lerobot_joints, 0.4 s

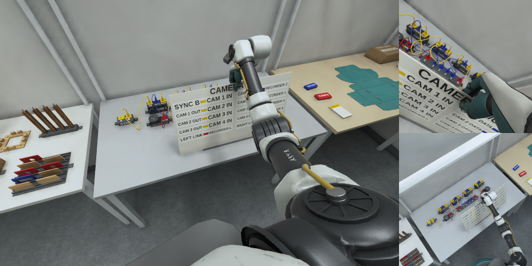R joints 46 33 68 25 -88 -1, 570 -503 1067, -14 3 -99, 97 -20 -14, 0, tips 15 41 124, 24 52 125, 7 53 124, -10 43 56, -22 42 51. Torso joints 443. Base. Head -29 50. Camera 61 -42 1542, 57 -31 -77, -48 -88 0
{"j1.pos": 46.3, "j2.pos": 32.9, "j3.pos": 68.0, "j4.pos": 25.4, "j5.pos": -87.8, "j6.pos": -1.3, "grip.pos": 0, "thumb_x.pos": 14.9, "thumb_y.pos": 40.8, "thumb_z.pos": 123.8, "index_x.pos": 23.6, "index_y.pos": 52.1, "index_z.pos": 125.0, "middle_x.pos": 6.7, "middle_y.pos": 52.6, "middle_z.pos": 124.3, "ring_x.pos": -10.1, "ring_y.pos": 43.1, "ring_z.pos": 55.6, "little_x.pos": -21.9, "little_y.pos": 41.8, "little_z.pos": 51.2, "t1.pos": 443.2, "forward.pos": 0.0, "left.pos": 0.0, "turn_left.pos": 0.0, "pan.pos": -28.6, "tilt.pos": 49.7}

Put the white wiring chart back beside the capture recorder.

{"j1.pos": 45.7, "j2.pos": 33.0, "j3.pos": 68.3, "j4.pos": 25.6, "j5.pos": -87.5, "j6.pos": -1.1, "grip.pos": 4, "thumb_x.pos": 15.0, "thumb_y.pos": 36.3, "thumb_z.pos": 123.9, "index_x.pos": 23.6, "index_y.pos": 57.3, "index_z.pos": 125.5, "middle_x.pos": 7.1, "middle_y.pos": 56.7, "middle_z.pos": 124.8, "ring_x.pos": -10.2, "ring_y.pos": 43.4, "ring_z.pos": 55.3, "little_x.pos": -21.4, "little_y.pos": 41.5, "little_z.pos": 51.4, "t1.pos": 443.2, "forward.pos": 0.0, "left.pos": 0.0, "turn_left.pos": 0.0, "pan.pos": -28.6, "tilt.pos": 49.7}
